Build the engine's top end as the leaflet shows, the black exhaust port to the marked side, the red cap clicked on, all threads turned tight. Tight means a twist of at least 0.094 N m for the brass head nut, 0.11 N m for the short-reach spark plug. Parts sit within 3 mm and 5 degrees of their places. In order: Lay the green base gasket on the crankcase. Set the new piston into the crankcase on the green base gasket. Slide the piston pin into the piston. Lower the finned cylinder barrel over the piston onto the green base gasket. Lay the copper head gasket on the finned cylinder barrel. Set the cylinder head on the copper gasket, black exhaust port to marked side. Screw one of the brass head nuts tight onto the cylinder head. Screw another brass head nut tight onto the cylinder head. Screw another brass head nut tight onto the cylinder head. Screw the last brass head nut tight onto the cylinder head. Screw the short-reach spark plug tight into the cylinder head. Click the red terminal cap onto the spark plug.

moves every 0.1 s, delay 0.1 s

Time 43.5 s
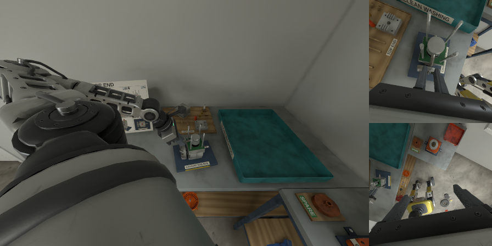C542 R593511232500600500559500420110e581481165 L500613336547588509518500402017e409535318 E553542

hold
L500500501500500500482
hold
L500500500
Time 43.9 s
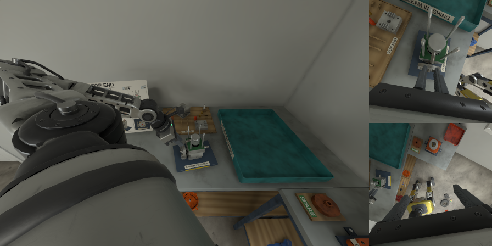C542 R593511232500600500559500420110e581481165 L499613337547588509518501402000e409535317 E553542

hold
L501500500
L505499501
L509498502
L510499502
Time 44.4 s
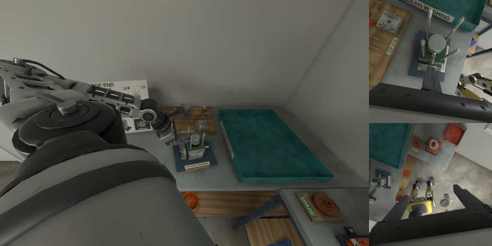C542 R593511232500600500559500420110e581481165 L500613337547588509518500402000e409535318 E553542

L510499502
L511499502
L511500503
L511501502
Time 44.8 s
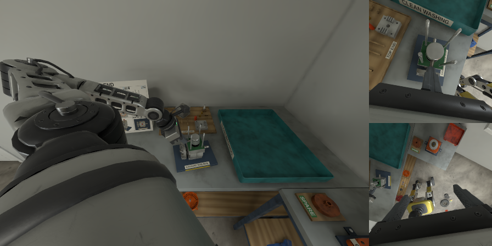C542 R593511232500600500559500420110e581481165 L504612337547588509518501402000e412536322 E553542

L510501502
L507502501
hold
hold
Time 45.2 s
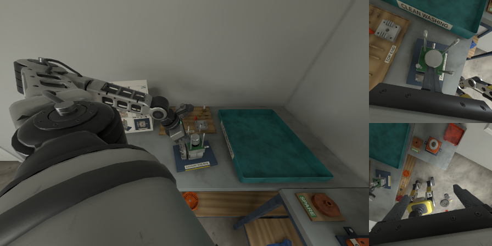C542 R593511232500600500559500420110e581481166 L508612338547588509518501402000e415537325 E553542

L493499499e494501491
L485493497e485500481
L484478496e481499476
L488464497
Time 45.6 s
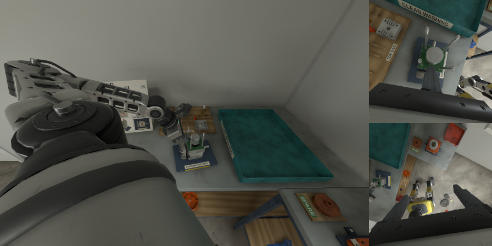C542 R594511232500600500559500420110e581481165 L504610337547588509518501402000e411537321 E553542

L493462498
L498467499
L500475500
L500483501
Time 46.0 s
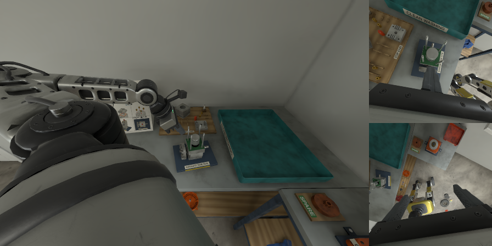C542 R593511232500600500559500420110e581481165 L501594337547588509518501402000e406536313 E553542

L500492501
L500498500
hold
hold
L500492507498496502500
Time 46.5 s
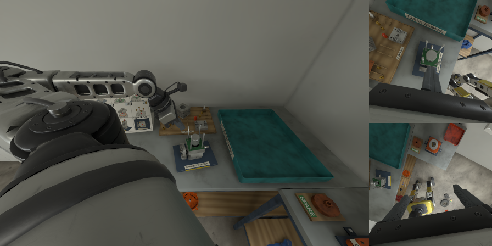C542 R593511232500600500559500420110e581481165 L501591337547588509518501402000e406536312 E553542

L500486516497491503540
L500491531497488503540e510503516
L500500544498488504540e514503521
L500507550498490503540
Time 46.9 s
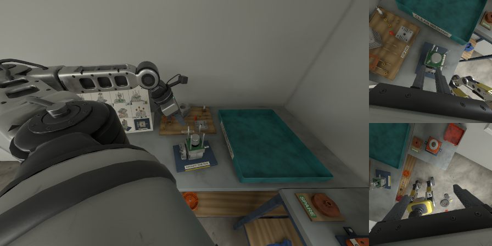C542 R594511232500600500559500420110e581481165 L501587344543590511529498404039e408537317 E553542

L500512551499491502539
L500515550499492502500
L500517549499493502500
L500518549500492502500
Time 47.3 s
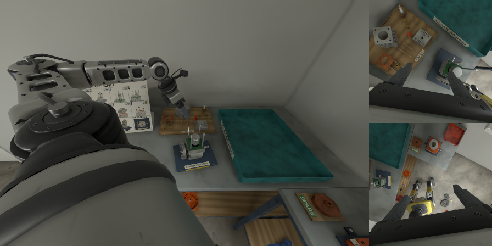C542 R593511232500600500559500420110e581481165 L501592369537592514544497410088e419536329 E553542

L499518549500491503500
L499518549500492503500
L500518549500492502500
L500519549500492502500
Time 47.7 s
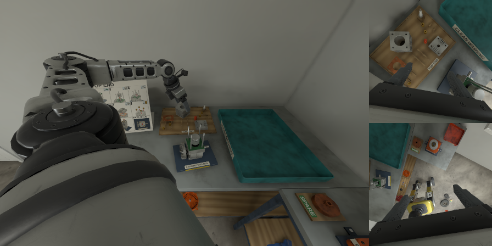C542 R593511232500600500559500420110e581481165 L501600391531593518555497416088e430538338 E553542

L500520548500493502500
L500522547501492502500
L499524546501491502500e541508516
L499526540501491502500e543511514
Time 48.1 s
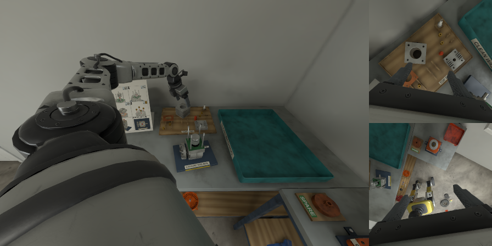C542 R593511232500600500559500420110e581481165 L502608409527594520563498423088e442540344 E553542

L500525533501491502500e542513509
L499523521501494501500
L499517510
L499510504
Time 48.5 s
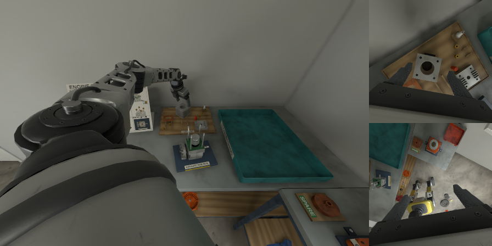C542 R593511232500600500559500420110e581481165 L502619423523595523572499431088e459546348 E553542

hold
hold
hold
hold
L498507499
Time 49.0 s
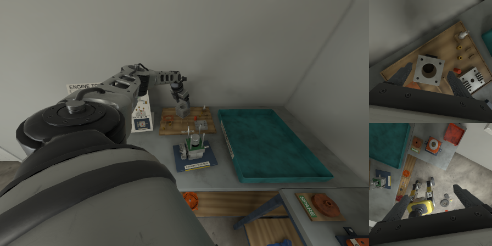C542 R593511232500600500559500420110e581481165 L502621424523594524572500431088e462548348 E553542

L498515499
L499518500
L500517500
L500514500
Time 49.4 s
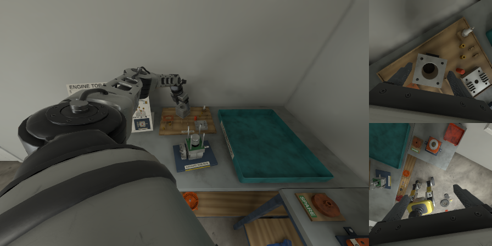C542 R593511232500600500559500420110e581481165 L501627424523594524572500431088e464551348 E553542

L499509500
L500504500
L500501500
hold
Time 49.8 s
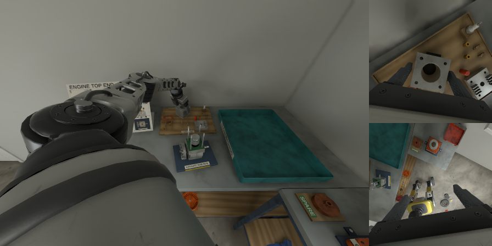C542 R593511232500600500559500420110e581481165 L501631424523595524572500431088e465553347 E553542

L500500500500500500477
hold
L500500500
hold
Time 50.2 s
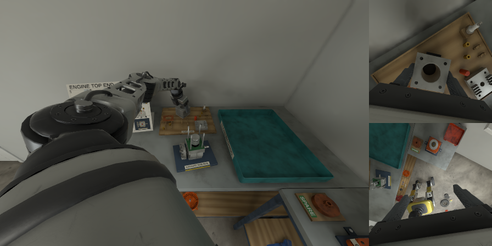C542 R593511232500600500559500420110e581481165 L501631424523594524572500431074e465553347 E553542

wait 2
L500489500500503501500
L500477499499507502500
L500465495499516505500
L501458490499525507500
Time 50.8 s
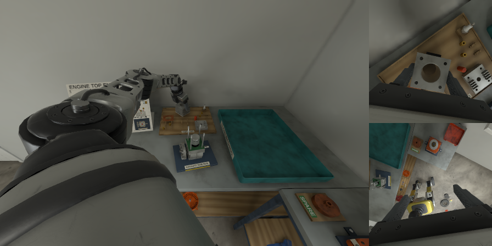C542 R593511232500600500559500420110e581481165 L501624423522595521566501425074e464551348 E553542

L502458485499529507500
L504461480498530506500
L505464474498530505500
Re499500500 L505466468498530504500e481483497
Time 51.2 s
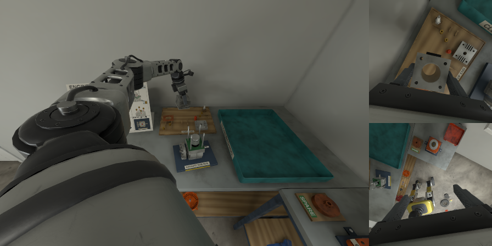C542 R593511232500600500559500420110e581481165 L502607416519598510527505404074e458542348 E553542

L506469462497531504500
L507472457497531503500
L509476453497529502500
L509479451496528501500
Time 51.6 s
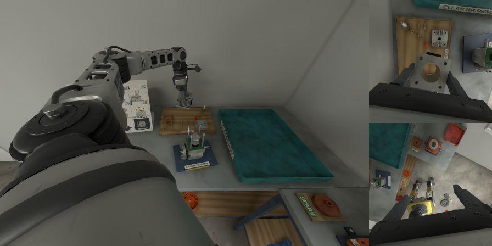C542 R593511232500600500559500420110e581481165 L505594399515599499481502402074e449536346 E553542

L509481450496528500500
L510482450496528499500
L510483449496527499500
L510483448495525498500
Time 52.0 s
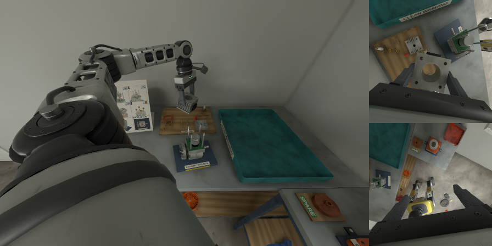C542 R593511232500600500559500420110e581481165 L509585374511599487438497422074e441535343 E553542

L509484448495523498500
L510486449496523497500
L510489450495525496500
L509492452494527495500
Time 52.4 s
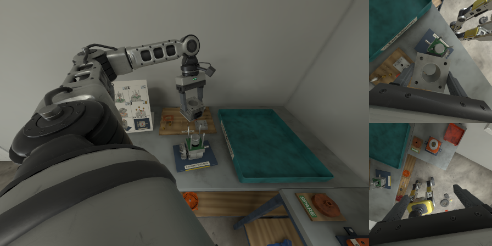C542 R593511232500600500559500420110e581481165 L512579352509597478414496449074e439535343 E553542

L507497462494527495500
L505502473495523495500e504498501
L504507482496514497500e503498500
L502510490498506498500
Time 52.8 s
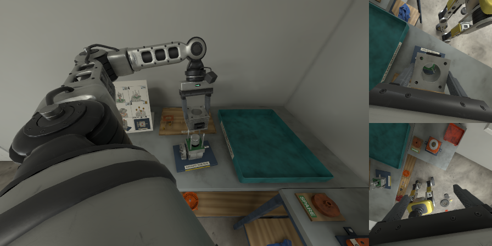C542 R593511232500600500559500420110e581481165 L514580340506595469402499479074e440535343 E553542

L501506495
hold
L500499500
hold
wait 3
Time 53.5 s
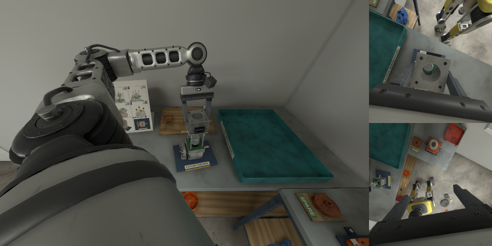C542 R593511232500600500559500420110e581481165 L514582338506595468402500482074e440535343 E553542

L500504501
L501508501
L500510501
L500508500
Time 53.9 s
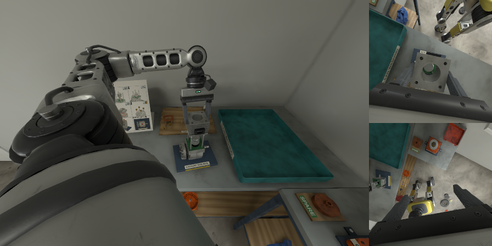C542 R593511232500600500559500420110e581481165 L514585338506595468402500482074e440536343 E553542

L500504500
hold
hold
hold
L500507500
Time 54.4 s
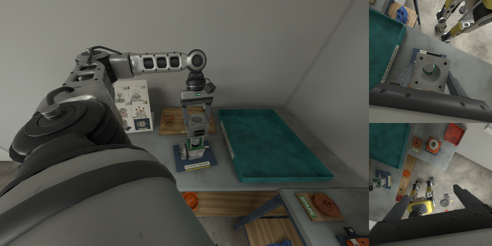C542 R593511232500600500559500420110e581481165 L514587339506595468402500482074e440536343 E553542

L500516500
L500519500
L500517500
L500513500
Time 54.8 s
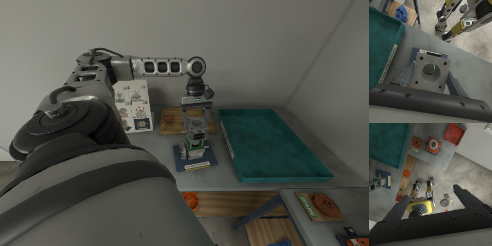C542 R593511232500600500559500420110e581481165 L514592339506595468402500482074e440537343 E553542

L500510500
L500510500
L500512500
L499516500
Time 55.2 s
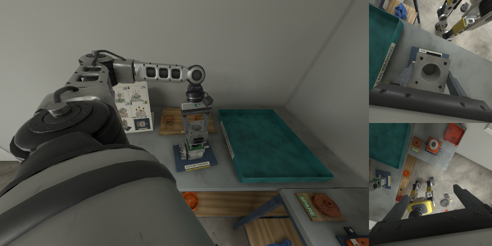C542 R593511232500600500559500420110e581481165 L515599339506595468402500482074e441538343 E553542

L499518500
L500516500
L500510500
L500504500
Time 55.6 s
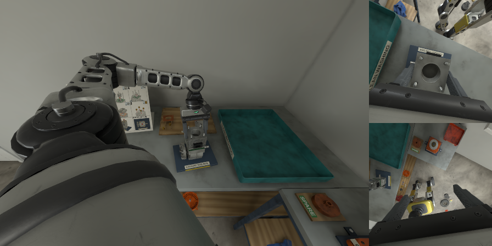C542 R593511232500600500559500420110e581481165 L514607339506595468402500482074e442539344 E553542

hold
L500499500
hold
L500500500500500500511
hold
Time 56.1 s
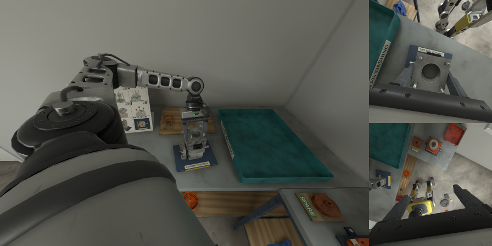C542 R593511232500600500559500420110e581481165 L514607339506595468402500482074e442539344 E553542

hold
hold
L500498500
L500489500
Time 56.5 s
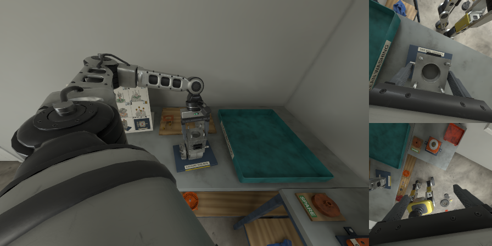C542 R593511232500600500559500420110e581481165 L515607339506595468402500482085e442539344 E553542

L500477500500498501500
L500465500500489504500
L499457501500479507500
L498454503501471510500
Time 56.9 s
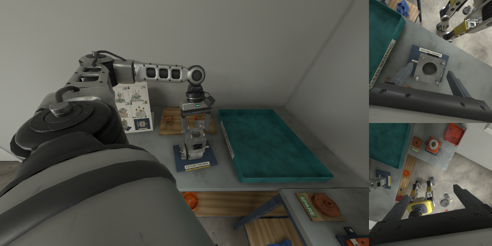C542 R593511232500600500559500420110e581481165 L514595339506595469405496470085e441538343 E553542

L497457506501467511500
L495465509501465511500
L493473513501464511500e499493498
L490482517501464510500e497495498
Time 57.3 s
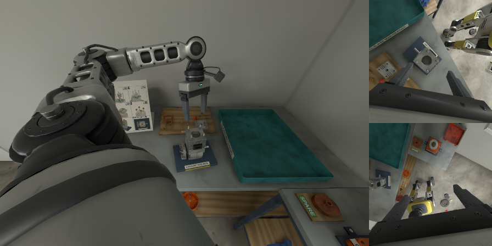C542 R593511232500600500559500420110e581481165 L512577343505597475438483423085e439535343 E553542

L488490521501464509494e495498497
L486500525501463509500e494500497
L485509528502463509500
L482519531502464509500
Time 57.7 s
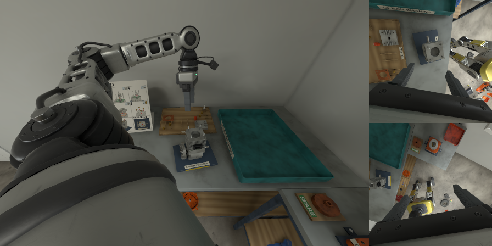C542 R593511232500600500559500420110e581481165 L507575352505598479484480403079e437534342 E553542

L480526533502465508500
L479530535502466506500
L479533536502466506500
L479534536502467506500
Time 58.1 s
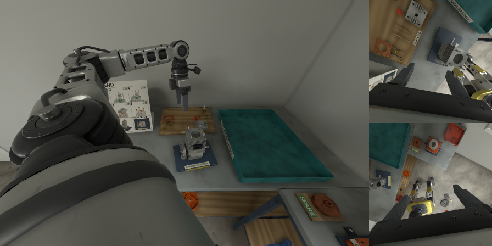C542 R593511232500600500559500420110e581481165 L499587367504599484539483409079e434536340 E553542

L480534535502468505500
L480534535503470504500
L479534535503472504500
L480535535502475503500
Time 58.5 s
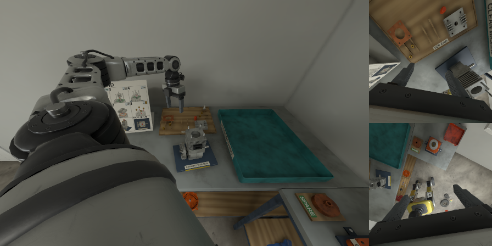C542 R593511232500600500559500420110e581481165 L488604385503599489581491442079e436538341 E553542

L481535534502476503500
L481536534502473503500
L482536532503470502500e522507509
L486533526503470502500
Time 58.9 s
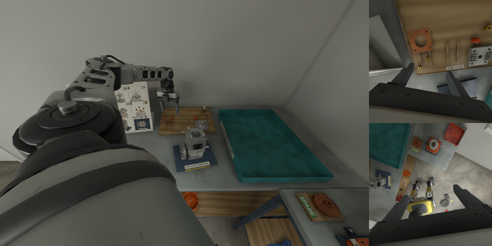C542 R593511232500600500559500420110e581481165 L481618398503600492596495474079e442541344 E553542

L490527520503472502500
L494522511502482501500
L497515506501492500500
L500508503
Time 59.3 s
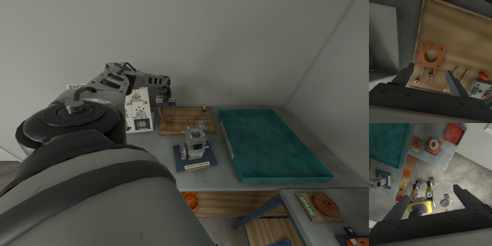C542 R593511232500600500559500420110e581481165 L477630406503600496600498509079e452546346 E553542

hold
L501500500
hold
hold
L499506500504500501500
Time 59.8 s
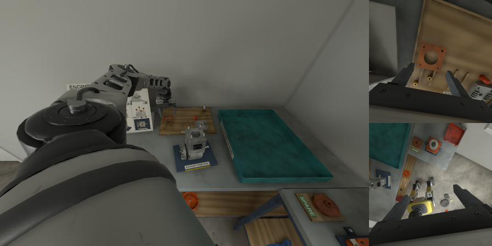C542 R593511232500600500559500420110e581481165 L477631406503600496600498509079e452547347 E553542

L499512500507500501500
L500514499
L500514499
L500512500501500500500
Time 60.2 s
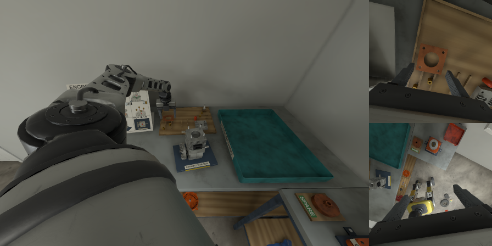C542 R593511232500600500559500420110e581481165 L477635406502600502600498509079e450547346 E553542

L500508500
hold
hold
L500500500500500500489
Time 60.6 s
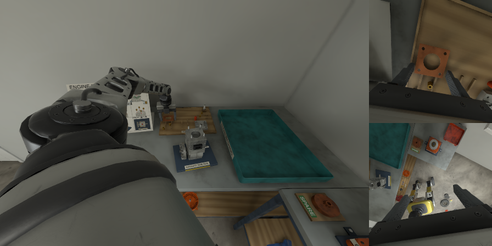C542 R593511232500600500559500420110e581481165 L477639406502600503600498509079e451549346 E553542

hold
hold
hold
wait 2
L500488500500503500500
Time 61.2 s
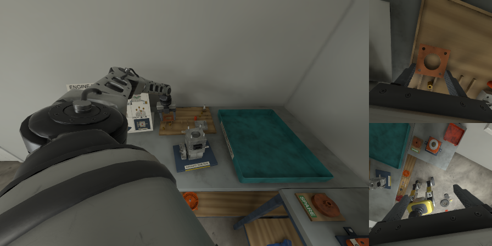C542 R593511232500600500559500420110e581481165 L477639406502600503600498509071e451549346 E553542

L501474499500507500500
L503461495500515499500
L506453489500523498500
L510452481501526498500
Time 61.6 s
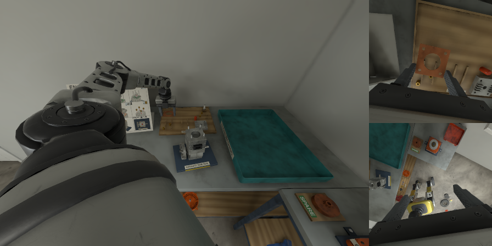C542 R593511232500600500559500420110e581481165 L478623403504600503599496486071e442542344 E553542

L513456474501527498500
L516461468501526499500
L519466463501524499500
L521472459501523498500
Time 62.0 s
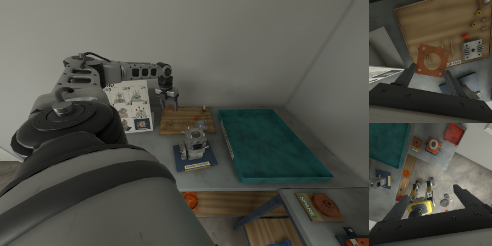C542 R593511232500600500559500420110e581481165 L485605390507600504586496449071e430538338 E553542

L522476457501522498500
L523480455501521499500
L523482454501520499500e493502495
L524483453501518498500e496503497
